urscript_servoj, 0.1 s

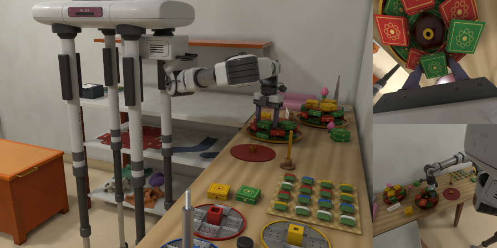R joints 45 104 -87 132 -78 83 21, 569 133 74, 0 -1 -100, 91 -41 1, 67. Torso joints 563. Base. Camera 654 -1218 479, -29 91 -30, 95 31 1
servoj([0.7838, 1.8159, -1.5153, 2.2999, -1.3548, 1.4547, 0.3615])
rq_move(101)
set_torso([0.563])
set_base([0.000, 0.000, 0.0000])

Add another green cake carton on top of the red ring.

servoj([0.8223, 1.8342, -1.4484, 2.2946, -1.2941, 1.4838, 0.3198])
